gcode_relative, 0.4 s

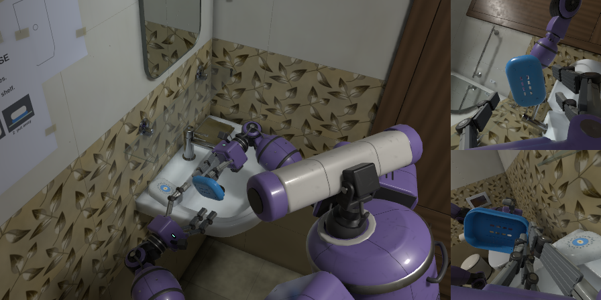R 530 -338 973, 29 93 -25, 78 -38 -49, 0. L 503 -252 983, -25 -92 29, -56 -11 -82, 108. Camera 83 570 1960, 29 -71 -64, -91 -42 5

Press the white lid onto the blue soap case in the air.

T1 G91 G1 X-0.1 Y-0.4 Z0.0 A-0.2 B-0.1 C-0.1 S0.0
T2 G91 G1 X-0.9 Y-4.2 Z1.3 A0.1 B-0.1 C-0.3 S108.1
